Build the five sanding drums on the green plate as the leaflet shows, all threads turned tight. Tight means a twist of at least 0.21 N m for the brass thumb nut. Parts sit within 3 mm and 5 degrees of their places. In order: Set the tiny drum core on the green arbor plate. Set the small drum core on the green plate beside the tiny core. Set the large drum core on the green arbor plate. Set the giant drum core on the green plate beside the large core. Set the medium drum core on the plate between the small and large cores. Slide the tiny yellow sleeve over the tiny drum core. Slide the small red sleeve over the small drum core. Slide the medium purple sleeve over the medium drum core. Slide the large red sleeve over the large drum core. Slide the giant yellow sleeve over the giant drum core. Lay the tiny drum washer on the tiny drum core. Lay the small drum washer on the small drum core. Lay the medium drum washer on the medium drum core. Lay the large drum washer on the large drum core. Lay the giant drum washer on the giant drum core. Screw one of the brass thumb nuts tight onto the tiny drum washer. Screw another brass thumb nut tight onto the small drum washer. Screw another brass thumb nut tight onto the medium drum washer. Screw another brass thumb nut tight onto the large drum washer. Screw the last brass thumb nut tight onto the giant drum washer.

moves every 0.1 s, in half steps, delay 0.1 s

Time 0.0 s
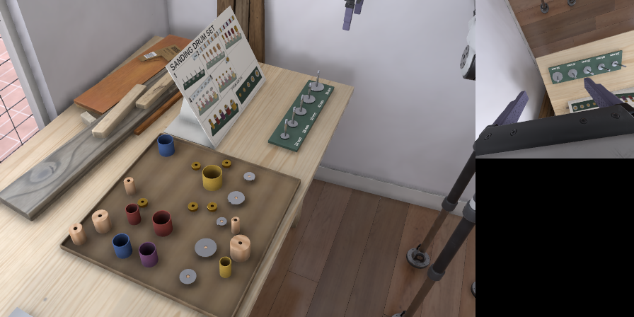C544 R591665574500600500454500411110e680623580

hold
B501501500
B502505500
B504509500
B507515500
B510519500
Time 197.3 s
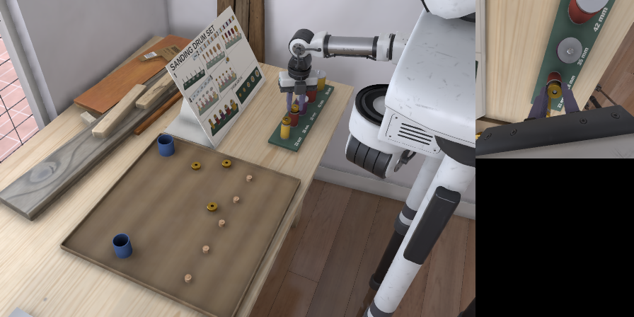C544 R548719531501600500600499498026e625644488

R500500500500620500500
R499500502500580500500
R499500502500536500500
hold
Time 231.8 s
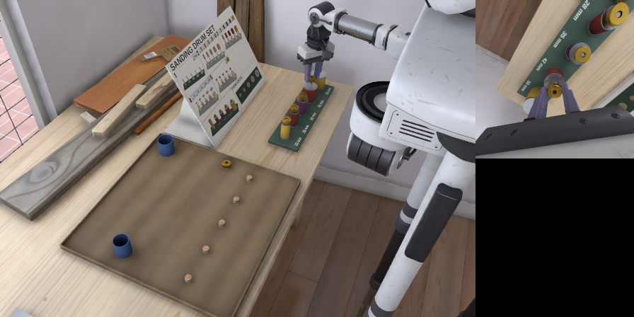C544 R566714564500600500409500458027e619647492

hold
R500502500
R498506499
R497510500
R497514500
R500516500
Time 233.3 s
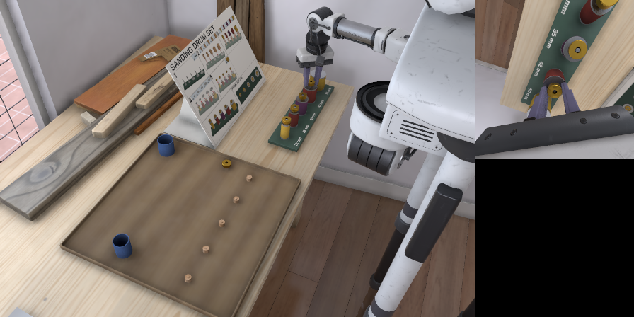C544 R565718564501600500400501500027e619650492

R499502502500626500500
R499502502501626498500
R499502502501626498500
R499502502500626500500
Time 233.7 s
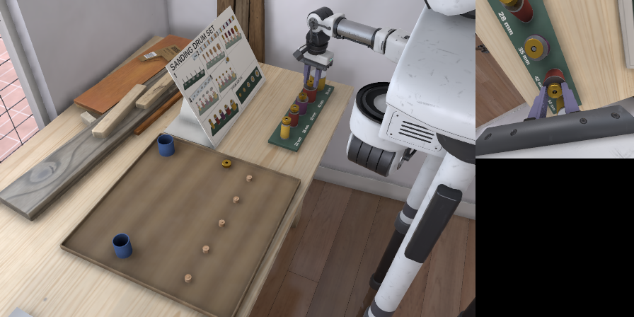C544 R565718564501600500428500569027e619649492

R499502502500626500500
R499502502500628500500
R499502502500628500500
R499502502500626500500
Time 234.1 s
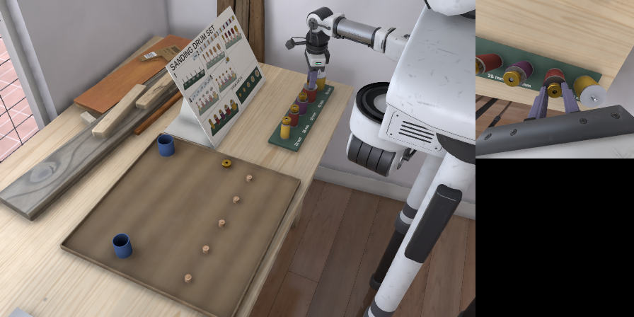C544 R566718564501600500518500598027e618648493

R499502502500626500500e500504500
R499502502500626500500
R499502502500626500500
R499502502500626500500
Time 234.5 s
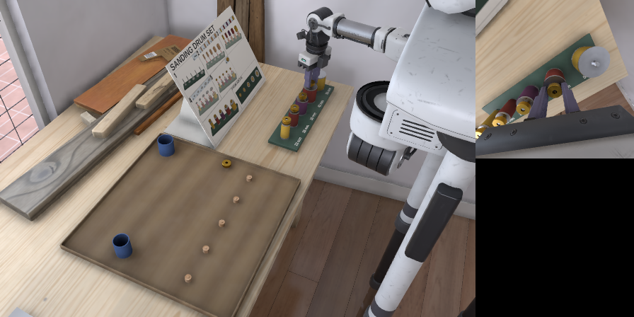C544 R565718564501600500587499549027e618648493

R499502502500628500500
R499502502500628500500
R499502502500626500500
R499502502500626500500
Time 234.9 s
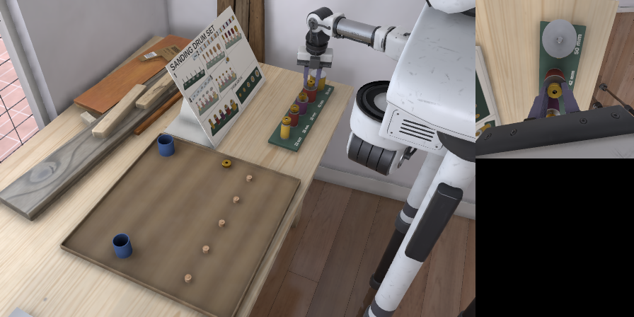C544 R565718564501600500593499464027e618647493

R499502502500626500500
R499502502500626500500
R499502502500626500500
R499502502500628500500
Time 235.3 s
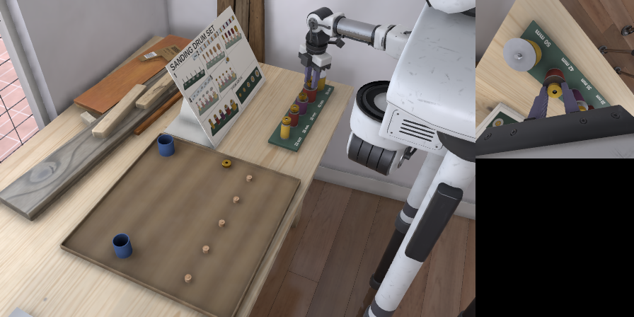C544 R565718564500600500542500409027e618645493

R499502502500628500500
R499502502500618500510
R499502502500578500508
hold
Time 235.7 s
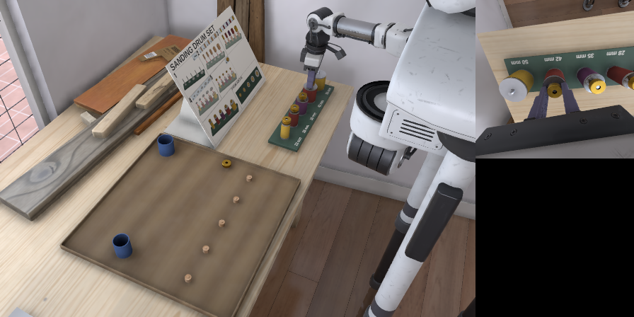C544 R565718564500600500458500409027e618644493

hold
hold
hold
R501500498500492500500
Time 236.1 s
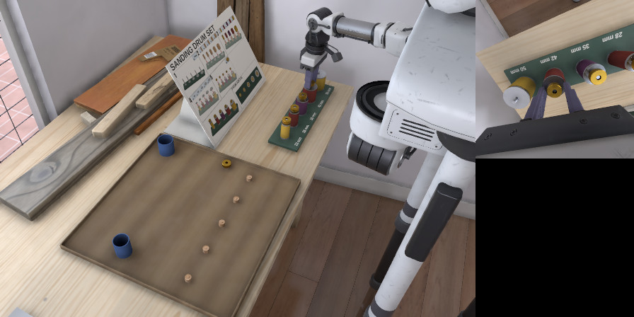C544 R565718565500600500446500416035e617643493

R501500498500452500500e504512498
R500500500500406500500
R500500500500380500500
R502498501500374500500
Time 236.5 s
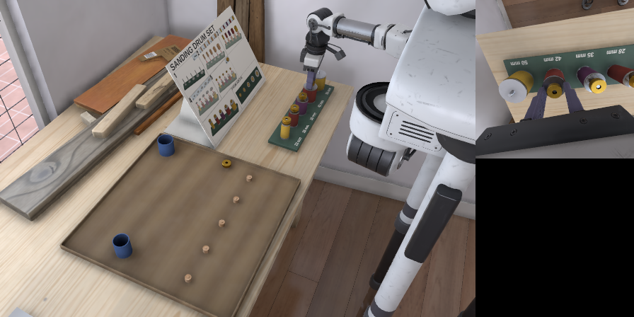C544 R565718564500600500486500401035e618645493

R503500500500374500500
R500500500500374500500
R500500500500372500500
R500500500500372500500
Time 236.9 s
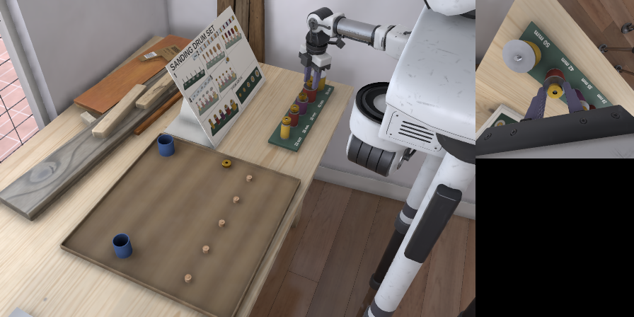C544 R565718564500600500559499419035e618646493

R500500500500374500500
R500500500500374500500
R500500500500374500500
R500500500500374500500
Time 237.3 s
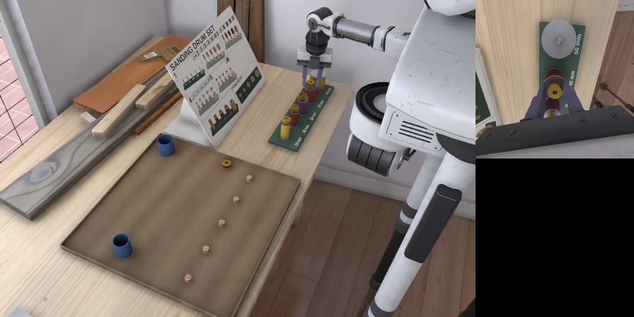C544 R565718564501600500600499506035e618647493

R500500500500374500500
R500500500500372500500
R500500500500372500500
R500500500500374500500
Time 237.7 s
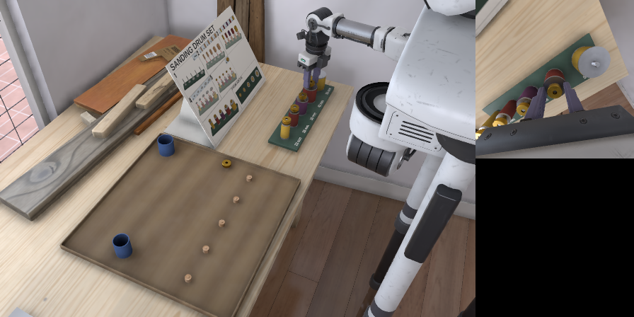C544 R565718564501600500559499581035e618648493

R500500500500374500500
R500500500500374500500
R500500500500374500500
R500500500500374500500
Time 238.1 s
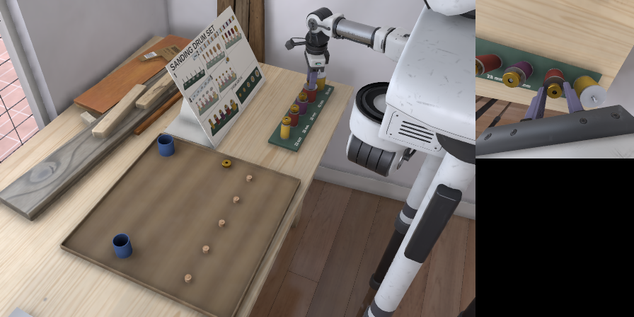C544 R565718564501600500475500597035e619648492

R500500500500372500500
R500500500500372500500
R500500500500374500500
R500500500498374499500e499512502
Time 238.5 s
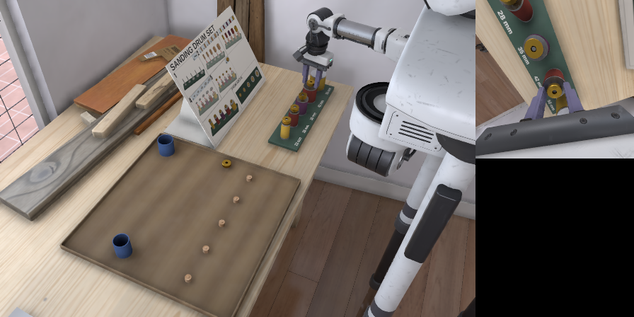C544 R565718564500600501414500551035e619649492

R500500500498374499500
R499502502500382500482
R499500502500422500500
R500500500500468500500
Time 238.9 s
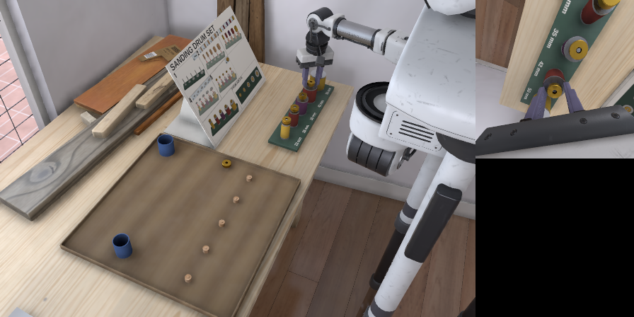C544 R565718564500600500408500460035e619650492

R500500500500494500500
hold
hold
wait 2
R500500500500550500500
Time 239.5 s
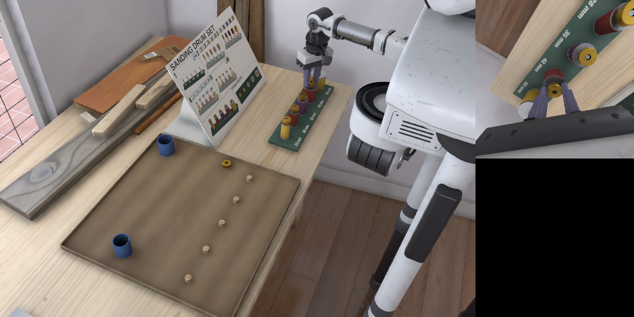C544 R565718565500600500411500454027e619650492

R500500500500598500500
R500500500500624500500
R500500500500626500500
R498500499500626500500
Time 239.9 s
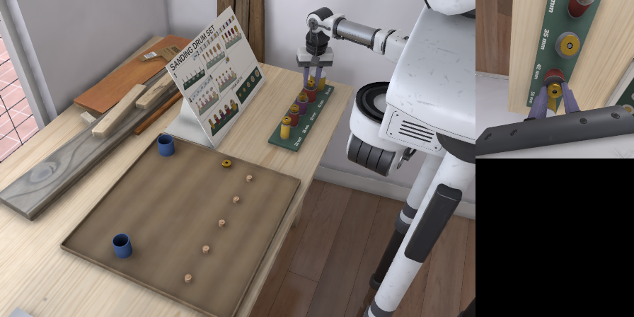C544 R565718565501600500402501518027e619650492

R498500499500626500500
R498500499500626500500
R497500500500628500500
R497500500500628500500
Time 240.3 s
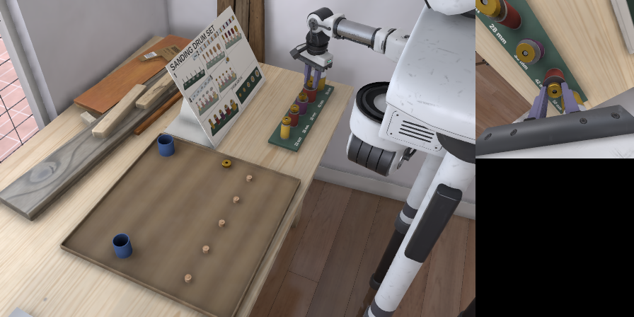C544 R566718564501600500451500587027e619649492

R497500500500626500500e500504500
R497500500500626500500
R497500500500626500500
R496500502500626500500
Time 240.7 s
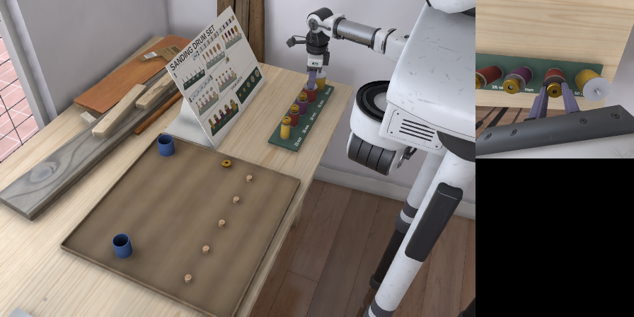C544 R566718564501600500537500593027e619649492

R498500503500626500500
R498500503500628500500
R498500503502628501500
R498500503503628500500
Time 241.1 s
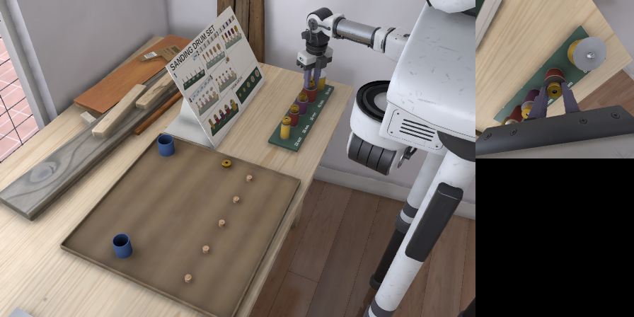C544 R566718564501600499591499541027e618648493

R499500504501626498500
R499500504501626498500
R499500504501626498500
R500500503501628498500
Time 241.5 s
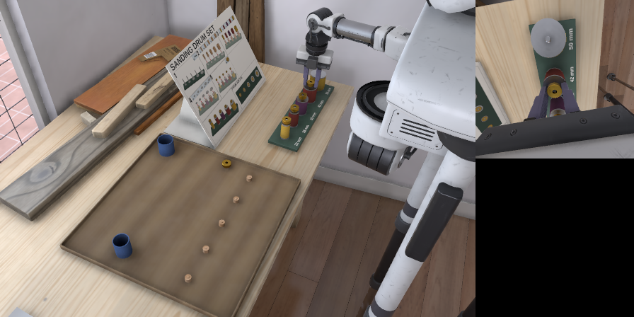C544 R565719564501600499584499445027e618646493

R500500503501628498500
R500500503501628498500
R500500503500626500500e501502498
R502500501500626500500
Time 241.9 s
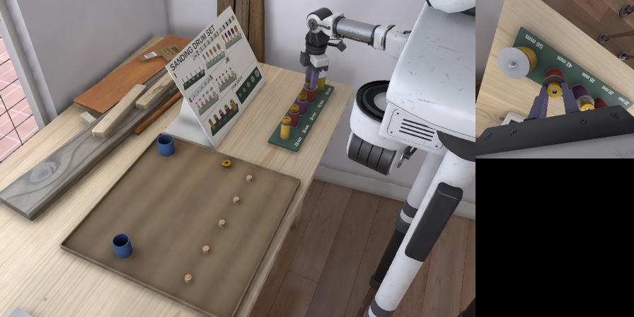C544 R565719564500600500510500401027e618645493

R502500501500618500510
R502500501500578500508
R502500501500532500500
R500500500500506500500
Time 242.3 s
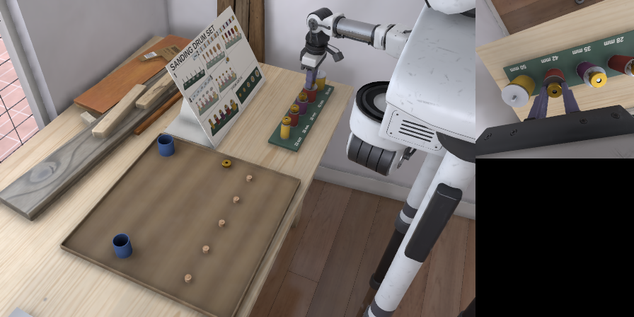C544 R565719564500600500446500416027e618645493

hold
hold
R500500500500492500500
R500500500500450500500
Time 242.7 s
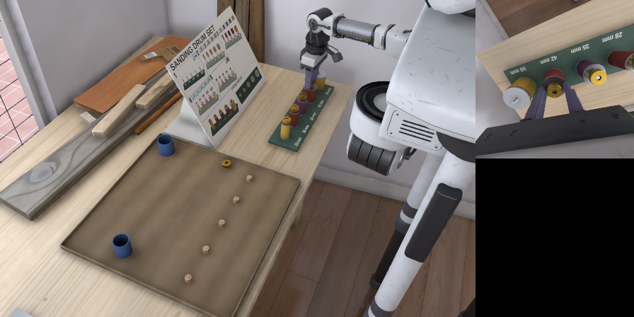C544 R565719564500600500447500415035e618645493

R500500500500406500500
R500500500500380500500
R500500500500374500500
R500500500500372500500
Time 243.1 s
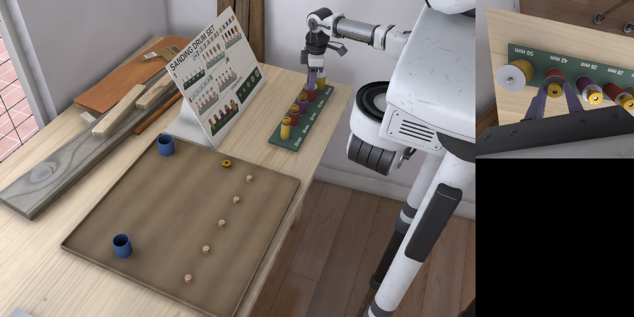C544 R565719564500600500519499402035e618646493

R500500500500374500500
R500500500500374500500
R500500500500374500500
R500500500500372500500
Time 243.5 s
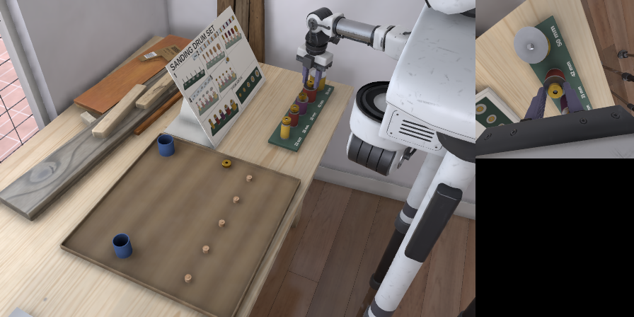C544 R565719564501600499582499443035e618646493

R500500500500372500500
R500500500500374500500
R500500500500374500500
R502500501500374500500
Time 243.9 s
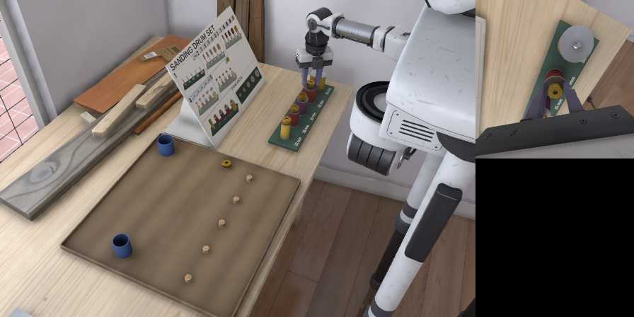C544 R565719564501600500593499538035e618647493

R502500501500374500500e505514497
R500500500500374500500
R498502499500372500500
R500500500500372500500
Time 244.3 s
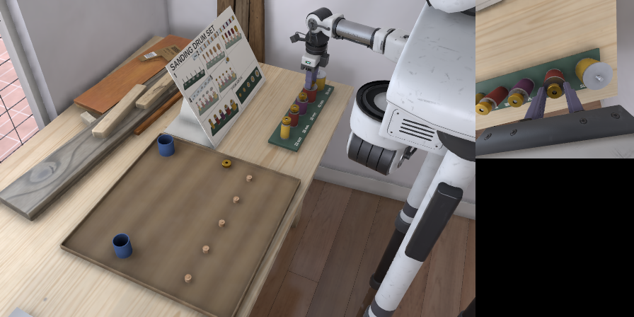C544 R565719564501600500529499596035e618649493

R500500500500374500500
R500500500500374500500
R500500500500374500500
R500500500500374500500
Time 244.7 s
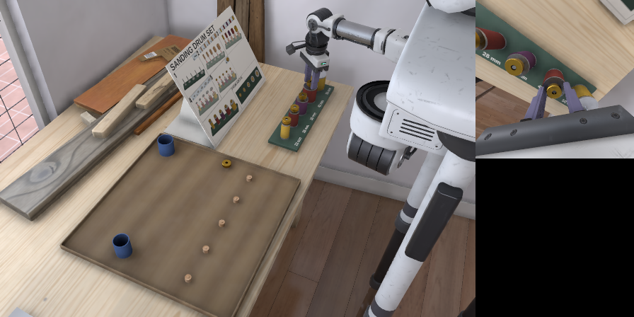C544 R565719564501600501444500583035e619649492

R500500500498374499500
R500500500498372499500
R500500500500372500500
R500500500500374500500
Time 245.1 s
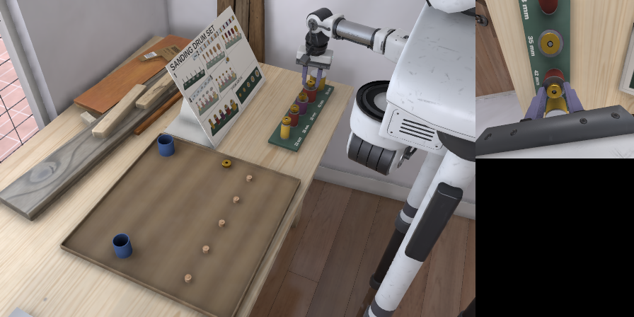C544 R565719565501600500400500509035e619649492

R500500500500382500482
R500500500500422500500
R500500500500468500500e499506502
hold
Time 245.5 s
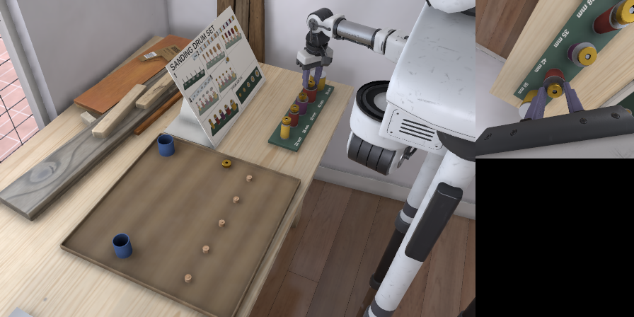C544 R565719564500600500411500454035e619650492

hold
hold
R500498500500500500500
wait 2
R500498500500550500500
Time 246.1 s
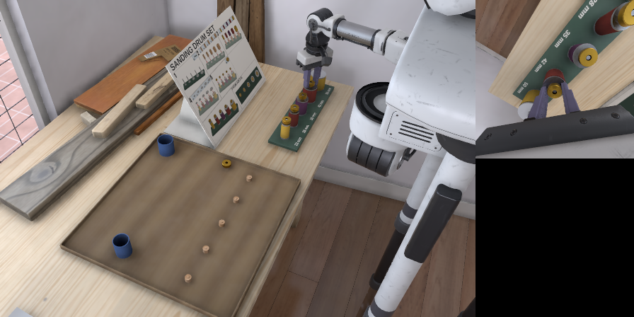C544 R565719564500600500411500454027e619650492

R500498500500598500500
R500498500500624500500
R500498500500626500500
R500498500500626500500
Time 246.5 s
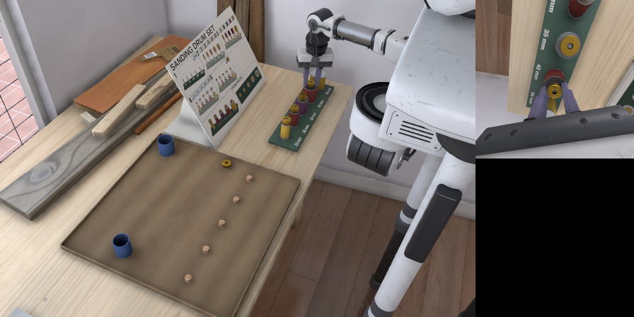C544 R565719564501600500402500518027e619649492

R500498500500626500500e500500500
R499498502500628500500
R499498502500628500500
R499498502500626500500
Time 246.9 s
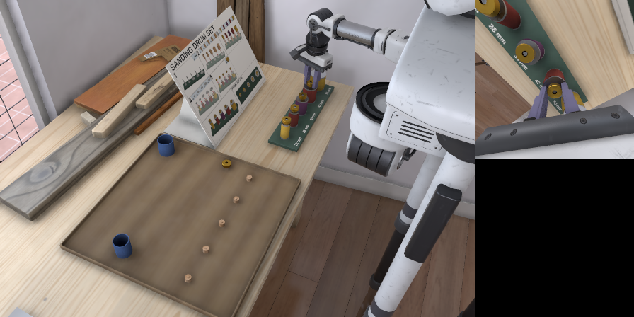C544 R566719564501600500442500582027e619649492

R499498502500626500500
R499498502500626500500
R499498502500628500500
R499498502500628500500e500504500
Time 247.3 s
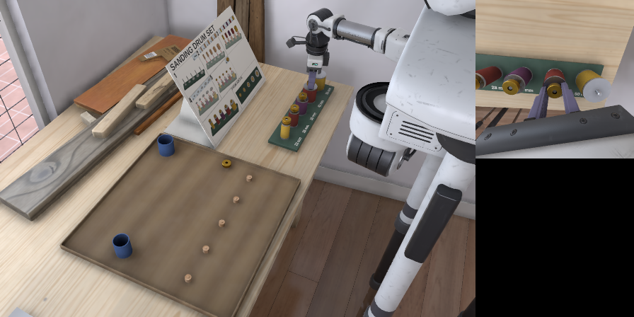C544 R566719564501600500537500593027e618648492

R499498502500628500500
R499498502500626500500
R499498502500626500500
R499498502500626500500
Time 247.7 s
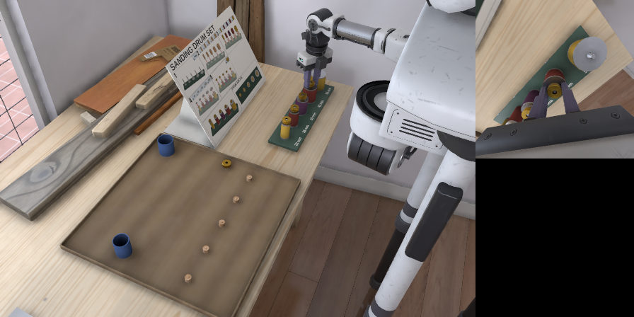C544 R566719564501600500591499540027e618649493

R499498502500628500500
R500498503501628498500
R500498503501628498500
R500498503500626500500
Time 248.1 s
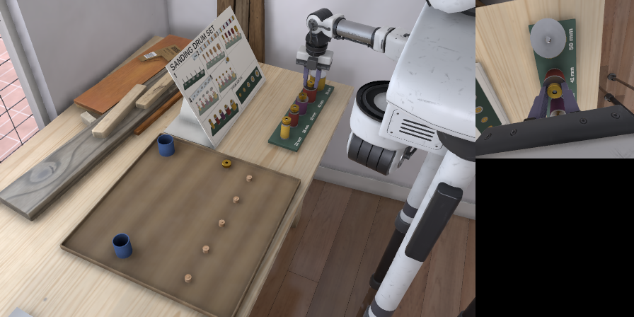C544 R565719564501600499584499445027e618647493

R500498503500626500500
R500498503500626500500
R500498503500628500500
R502498501500628500500
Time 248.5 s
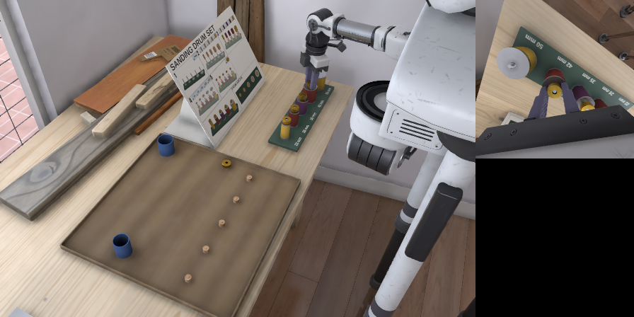C544 R565719564500600500511500401027e618646493

R502498501500618500510
R500498500498578499508
hold
R500498500500506500500
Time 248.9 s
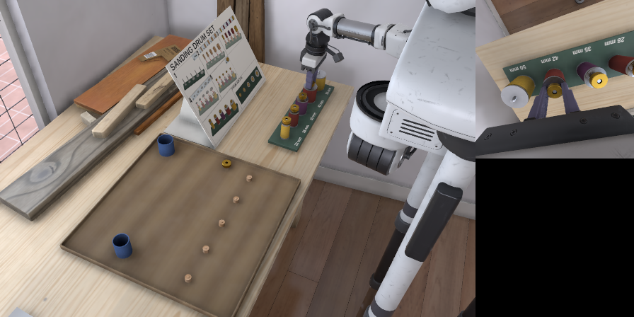C544 R565719564500600500446500416027e617644493

hold
hold
R500500500500492500500
R500500500500450500500
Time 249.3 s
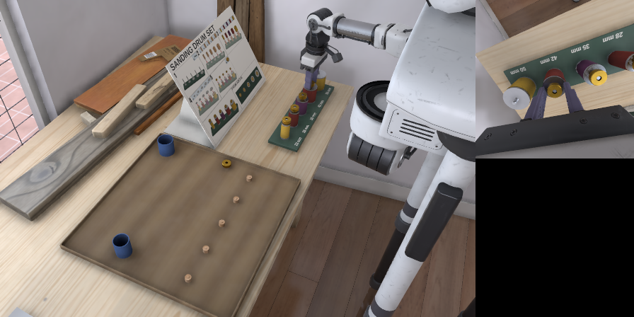C544 R565719564500600500446500416035e618644493

R500500500500404500500e499510502
R500502500500378500500
R500502500500372500500
R500498500500372500500
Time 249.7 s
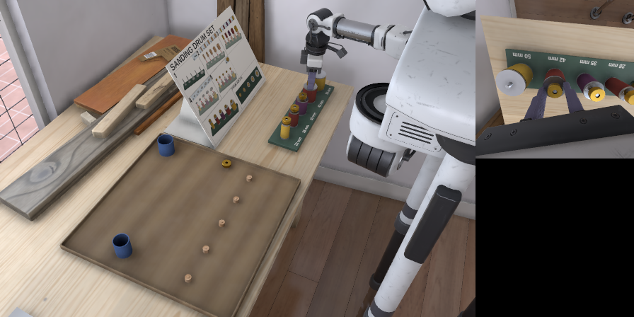C544 R565719564500600500508500400035e618646493

R501500498500372500500
R500500500500372500500
R500500500500372500500
R500500500500372500500
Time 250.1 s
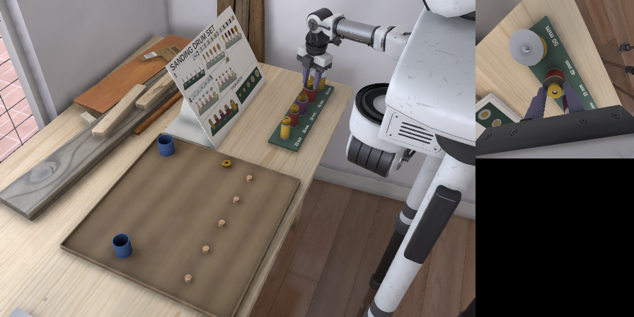C544 R565719564501600499583499444035e618647493

R500500500500370500500
R500500500500370500500
R500500500500372500500
R500500500500372500500
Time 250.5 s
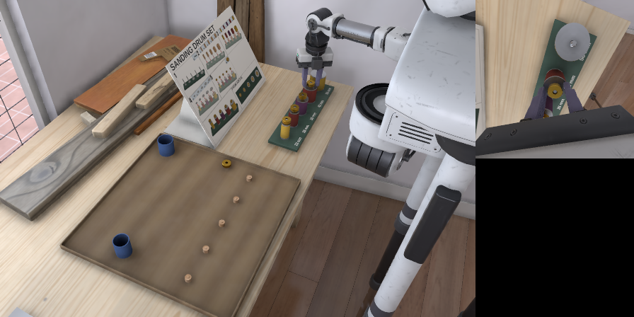C544 R565719564501600499598499520035e618647493

R502500501500380500483
R502500501500422500500
R500500500500468500500
hold
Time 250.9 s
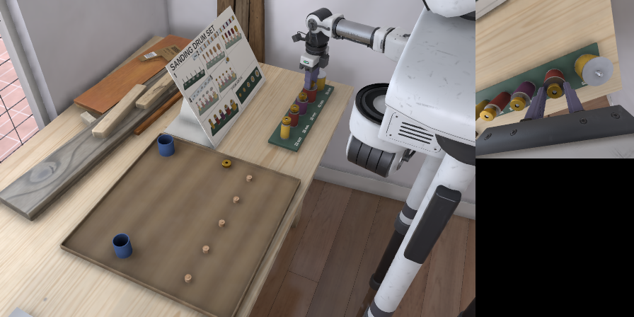C544 R565719564501600500556499583035e618648493

hold
hold
R500500500500508500500
R500500500500550500500
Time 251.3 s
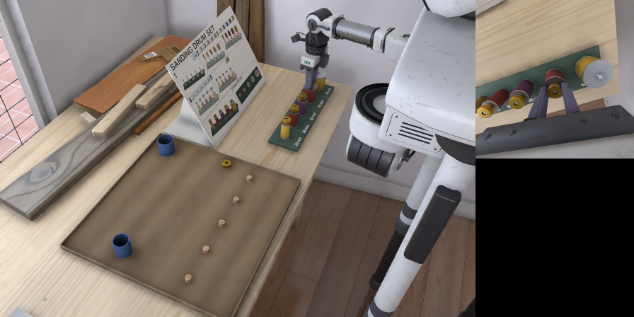C544 R565719564501600500554500584027e618648493

R500500500500596500500e500502500
R500500500500622500500
R500500500500626500500
R500500500500628500500
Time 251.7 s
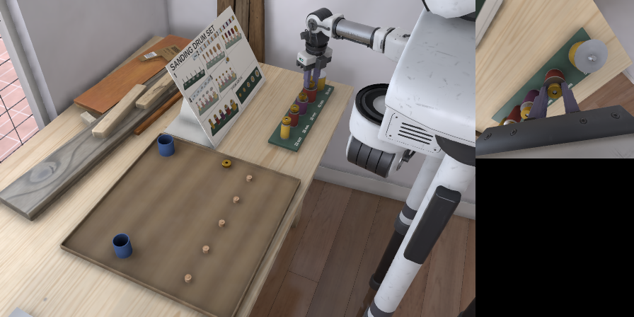C544 R565719564501600499594499533027e618648493

R500500500500628500500
R500500500501628498500e499498502
R500500500501628498500
R500500500500628500500
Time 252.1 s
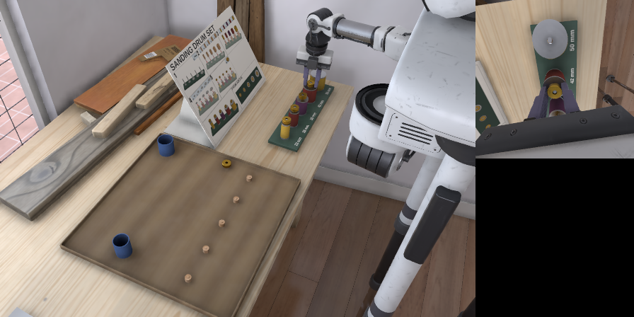C544 R565719564501600499590499457027e618647493

R498500499500620500500
R497500500500580500500
R499500502500536500500
hold
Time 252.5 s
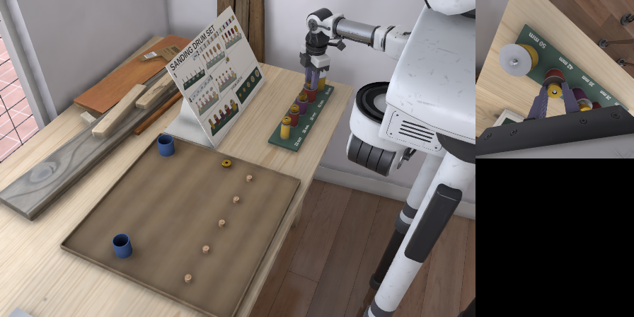C544 R565719564501600500535499406027e618646493

hold
R499500502500524500500
R499500502500544500500
R499500502500536500500
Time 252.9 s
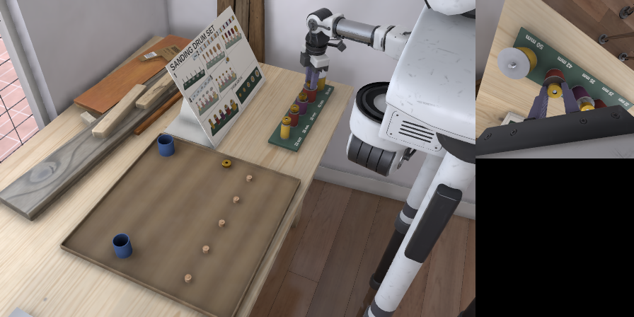C544 R565719564501600499524499403027e618646493

hold
hold
R502500501500500500514
hold
hold
